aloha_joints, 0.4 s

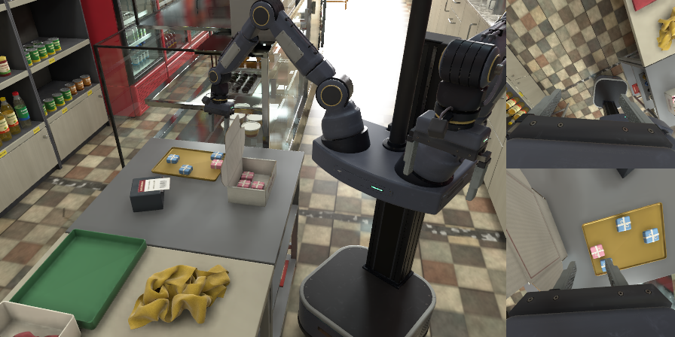R joints 64 28 -11 93 12 40 -101, 229 -624 886, 14 3 -99, 33 -94 2, 54. L joints -2 15 -5 72 -19 92 -3, 463 323 1209, 0 0 -100, 0 -100 0, 110. Torso joints 565. Base. Camera 1152 550 1661, -57 -61 -54, -71 70 -3
[-0.043, 0.270, -0.081, 1.259, -0.327, 1.600, -0.046, 1.00, 1.109, 0.496, -0.191, 1.619, 0.209, 0.691, -1.765, 0.49, 0.565, 0.000, 0.000, 0.000]

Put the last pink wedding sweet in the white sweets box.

[-0.044, 0.269, -0.081, 1.259, -0.328, 1.600, -0.046, 1.00, 1.187, 0.764, -0.122, 1.435, 0.174, 0.644, -1.945, 0.50, 0.565, 0.000, 0.000, 0.000]
